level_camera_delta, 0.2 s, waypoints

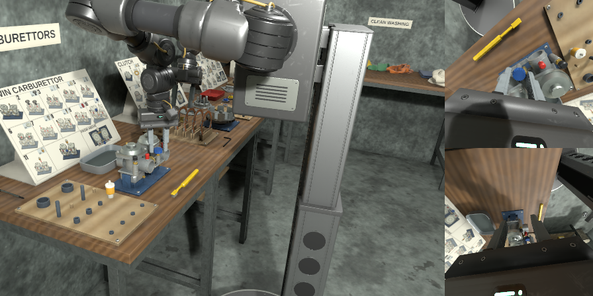R -119 379 1248, -8 94 -33, 97 0 -22, 48. L -167 454 1025, 0 100 0, -93 0 -37, 32. Base. Camera 1428, 3 40 92, 100 -6 0

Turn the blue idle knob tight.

R500500500 L500500499500443500500 B500500500
